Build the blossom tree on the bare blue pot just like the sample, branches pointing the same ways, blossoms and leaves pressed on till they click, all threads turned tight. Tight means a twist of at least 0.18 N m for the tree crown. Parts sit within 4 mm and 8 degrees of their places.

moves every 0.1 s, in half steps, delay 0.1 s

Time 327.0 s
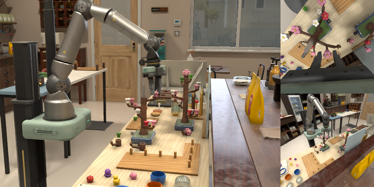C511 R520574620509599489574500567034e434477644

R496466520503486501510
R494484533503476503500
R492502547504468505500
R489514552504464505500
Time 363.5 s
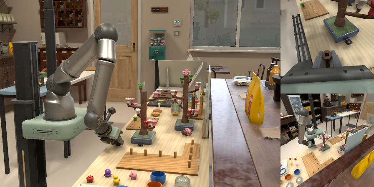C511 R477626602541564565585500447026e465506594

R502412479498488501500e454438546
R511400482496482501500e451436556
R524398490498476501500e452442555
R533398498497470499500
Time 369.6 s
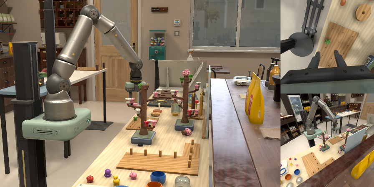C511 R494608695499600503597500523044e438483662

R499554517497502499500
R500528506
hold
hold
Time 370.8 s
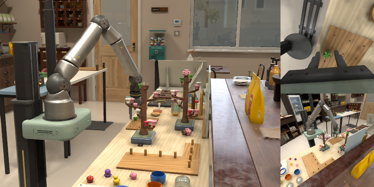C511 R494627699500600501598500522044e449494675

R500504500
hold
R500498500500500500460
R500500500500500500460
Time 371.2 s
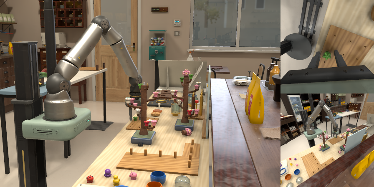C511 R494628699500600501598500522041e449495675

R500500500500500500473
hold
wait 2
R500482500
R501460497
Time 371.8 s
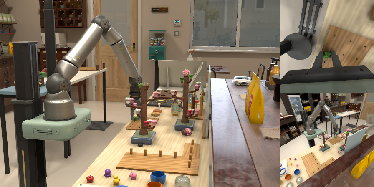C511 R494628699500600501598500522026e449495675

R501434485500502500500
R506416473
R509410457499502498500
R511416444
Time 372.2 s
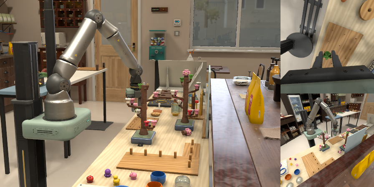C511 R495615696500600501598500521026e442487669

R513420435498502501500
R514424431498504501500
R513426429
R512426427498502501500
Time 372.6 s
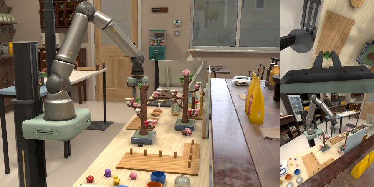C511 R498597682501600500598499519026e433479657

R514428426498502501500
R514430424497502499500
R515432422497504499500
R513434422
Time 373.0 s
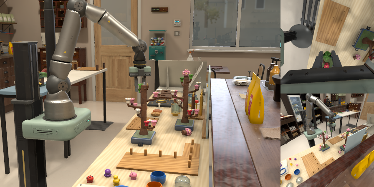C511 R501579663502600499599499517026e425474646

R514436420
R513438416500502500500
R512442414
R512446414501502502500
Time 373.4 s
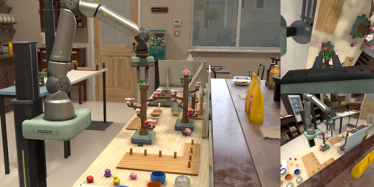C511 R504566648502600499599498515026e420472639

R514448412501504502500
R513452410
R512456406500504500500
R513462408501504502500
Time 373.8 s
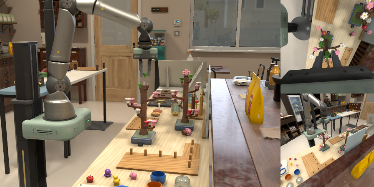C511 R507553626501600500599499513026e419472635

R510480419
R508498432500502500500
R505516456
R503526478500502500500
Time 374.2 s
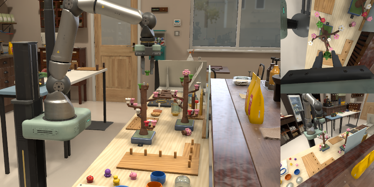C511 R509550609500600501599500511026e423473634

R502518493
hold
hold
R501500502
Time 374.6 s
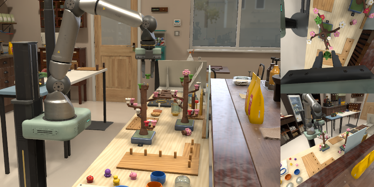C511 R509553607500600501599500510026e426474634

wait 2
R501514502
R501526502
R501530502e509504510
R500528500
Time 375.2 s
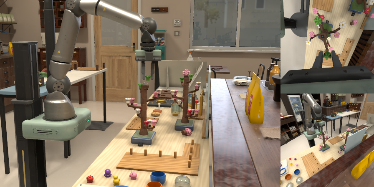C511 R509555607500600501599500510026e426474634

R500524500
R499520498
R499522503
R499522503
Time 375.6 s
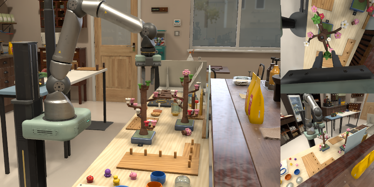C511 R510561607500600501599500510026e428474635

R499526504
R499530504
hold
hold
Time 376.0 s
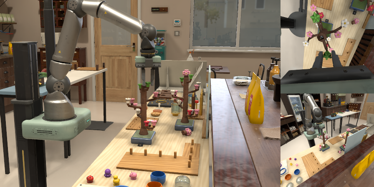C511 R510562607501600500600499510026e429474635

R499520509
R499512509
R499502509
R499494509
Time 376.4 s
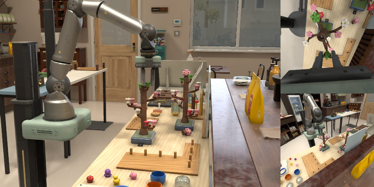C511 R510562607501600500599499510026e428475635

R500488506
R499486504
R499488503
hold
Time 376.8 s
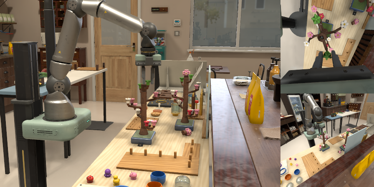C511 R510560607500600500599500510026e428474635

hold
hold
R501508502
R501514502502500499510
R501510502500500500509
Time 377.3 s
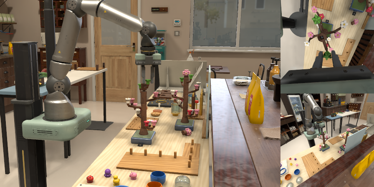C511 R509560607500600500599500510026e428474635

hold
hold
R499500498
hold
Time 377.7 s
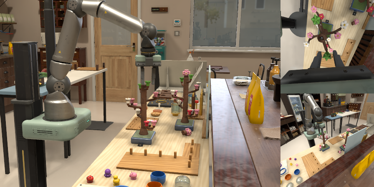C511 R510561608500600500599500510035e428474635

R500498500
R500482500
R500466500500498500500
R501464496500492500500
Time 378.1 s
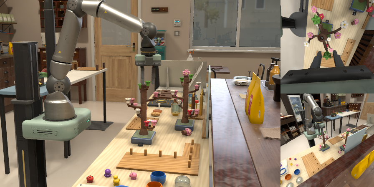C511 R510559608500600500599500510035e427474635

R505472490499484498500
R509488482499474498500
R512504477499466496520
R513518475499462496500
